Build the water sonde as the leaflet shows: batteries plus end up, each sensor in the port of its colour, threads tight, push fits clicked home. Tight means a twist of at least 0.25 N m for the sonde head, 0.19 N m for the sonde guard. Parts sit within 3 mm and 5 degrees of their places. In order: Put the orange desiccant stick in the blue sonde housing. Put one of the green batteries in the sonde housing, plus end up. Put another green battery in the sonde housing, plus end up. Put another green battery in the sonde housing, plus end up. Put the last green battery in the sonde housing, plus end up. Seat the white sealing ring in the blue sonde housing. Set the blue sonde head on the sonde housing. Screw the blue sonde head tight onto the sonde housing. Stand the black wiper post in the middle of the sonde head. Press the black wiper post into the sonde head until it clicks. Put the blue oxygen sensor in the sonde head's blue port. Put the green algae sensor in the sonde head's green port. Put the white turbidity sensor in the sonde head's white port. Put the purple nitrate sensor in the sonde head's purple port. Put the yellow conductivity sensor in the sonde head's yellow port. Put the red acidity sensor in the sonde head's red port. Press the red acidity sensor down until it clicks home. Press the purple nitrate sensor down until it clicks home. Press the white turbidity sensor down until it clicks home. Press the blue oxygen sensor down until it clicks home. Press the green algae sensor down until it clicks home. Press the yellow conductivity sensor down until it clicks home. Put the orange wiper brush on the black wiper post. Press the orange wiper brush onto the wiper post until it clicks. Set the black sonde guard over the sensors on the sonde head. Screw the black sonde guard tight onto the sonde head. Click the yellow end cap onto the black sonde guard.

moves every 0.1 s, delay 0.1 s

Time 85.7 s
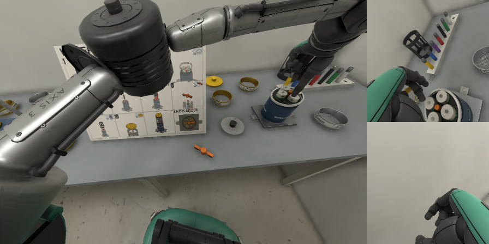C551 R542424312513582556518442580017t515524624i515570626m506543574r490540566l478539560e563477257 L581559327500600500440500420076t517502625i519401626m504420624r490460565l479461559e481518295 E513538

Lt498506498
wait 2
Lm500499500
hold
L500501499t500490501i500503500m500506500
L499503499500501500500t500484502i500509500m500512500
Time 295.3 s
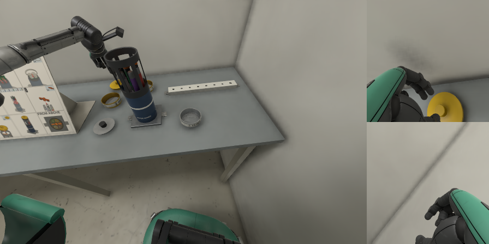C551 R542425313513582556518442580017t515524624i515570626m506543574r490540566l478539560e564478258 L409579395500600500556500417032t515477624i524429625m506430625r490460566l478461559e398526291 E513538

L500503500
hold
L500500500
L500505498
L500513494501500501500
L499519493
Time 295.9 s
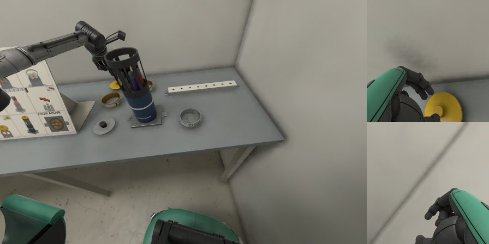C551 R542425313513582556518442580017t515524624i515570626m506543574r490540566l478539560e564478258 L409581395500600500557500418032t515477624i524429625m506430625r490460566l478461559e399527292 E513538

L500520495
L500516498
hold
hold
hold
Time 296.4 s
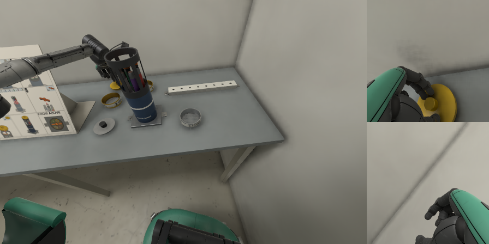C551 R542425313513582556518442580017t515524624i515570626m506543574r490540566l478539560e564478258 L409589393500600501557501418032t515477624i524429625m506430625r490460566l478461559e398530291 E513538

Lt500495500i500505500m500504500
hold
Li500505500m500504500
Lt500496500i500505500m500504500
Lt500496500i500505500m500504500
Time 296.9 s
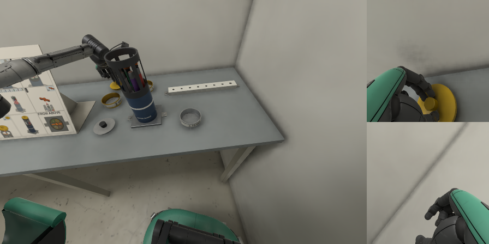C551 R542425313513582556518442580017t515524624i515570626m506543574r490540566l478539560e564478258 L409589393500600501557501418023t515472624i524435625m506434625r490460566l478461559e398530291 E513538

Lt500496500i500505500m500504500
Lt500501500i500501500m500502500
Lt500493498i499503499m500502499
Lt501485495i499507497m500505497r500500497l501500497
Lt502479493i499509497m499508497
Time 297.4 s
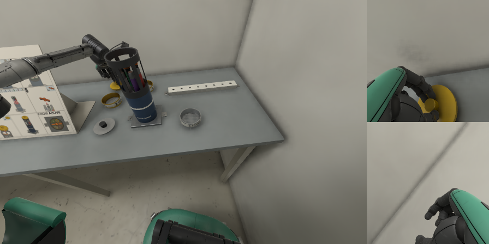C551 R542425313513582556518442580017t515524624i515570626m506543574r490540566l478539560e564478258 L409589393500600501557501418018t515470624i523438626m506437625r490460565l478461559e398530291 E513538

Li499509497m499508497r500500497
L500499500500499500500i498509497m499509497r500500497l501499497
Lt502482494
L500500500500500500500i498510497r500500497l500500498
Lr500499497l500500498
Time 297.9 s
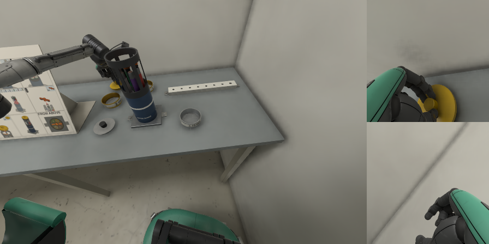C551 R542425313513582556518442580017t515524624i515570626m506543574r490540566l478539560e564478258 L409589393500600501558501419015t515468624i524439625m505437625r490460560l479460555e398530291 E513538

hold
hold
L500485499500501500500r500499498l500499498
L502469497
L506453494500502500500
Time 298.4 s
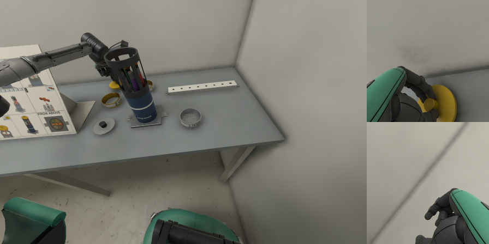C551 R542425313513582556518442580017t515524624i515570626m506543574r490540566l478539560e564478258 L409586393499600501557501418015t515468624i524439625m505437625r490458557l478459552e398529291 E513538

L510448489500504500500r500499499l500499499e493482493
L513446484500506500500e490481489
L516448480499508500500
L519450477499509500500
L521452476500510500500
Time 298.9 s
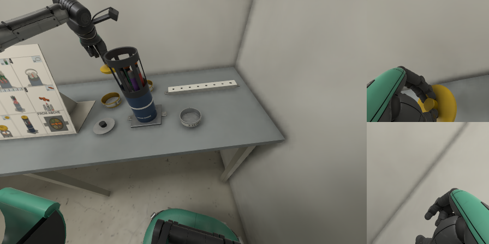C551 R542425313513582556518442580017t515524624i515570626m506543574r490540566l478539560e564477258 L415560386499600501549501413015t515468624i524439625m505437625r490457556l478458551e393521286 E513538

L523455473500510499500
L526457470499511499500
L527458468499512500500
L528460467499513500500e495488490
L529463466499514500500
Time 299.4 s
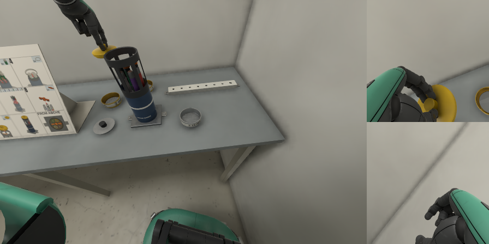C551 R542425313513582556518442580017t515524624i515570626m506543574r490540566l478539560e564477258 L427538371499600501532501405015t515468624i524439625m505437625r490457556l478458551e389517280 E513538

L531465465499514500500
L532468464499514500500
L533469463499515499500
L534473461499516499500
L534478459500516500500
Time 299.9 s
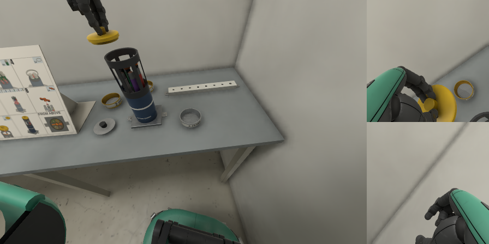C551 R542426313513582556518442580017t515524624i515570626m506543574r490540566l478539560e564478258 L442522353499600501508501400015t515468624i524439625m505437625r490457556l478458551e388513277 E513538

L535488459500516500500
L533499462499515500500e498496495
L523513474499511499500
L512521486
L504518496499502499500
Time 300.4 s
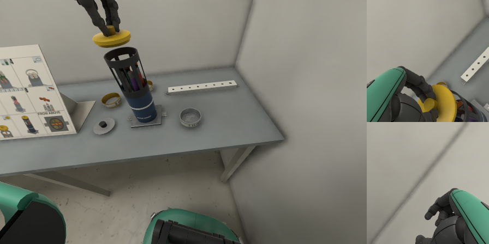C551 R542425313513582556519442580017t515524624i515570626m506543574r490540566l478539560e564478258 L456521336499600501485501401015t515468624i524439625m505437625r490457556l478458551e386511275 E513538

L501508499
hold
hold
hold
L501502500501500500500
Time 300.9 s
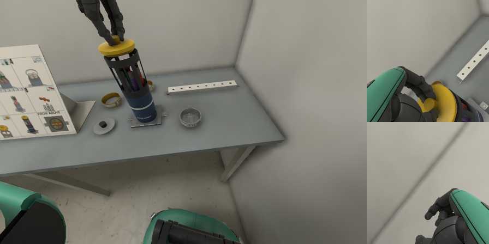C551 R542425313513582556518442580017t515524624i515570626m506543574r490540566l478539560e564478258 L457524335500600500484500401015t515468624i524439625m505437625r490457556l478458551e385513274 E513538

L501504499503500500500
L501505499504500500500
L500505500
L499505502
L499506501
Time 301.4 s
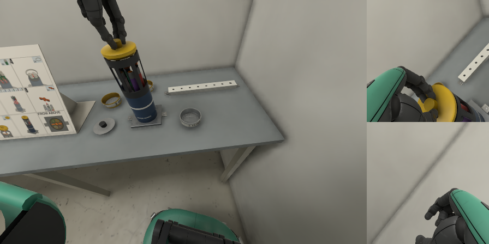C551 R542425313513582556518442580017t515524624i515570626m506543574r490540566l478539560e564478258 L457526335500600504484504401015t515468624i524439625m505437625r490457556l478458551e384515273 E513538

L500506500
L500506500
L500500500
hold
hold
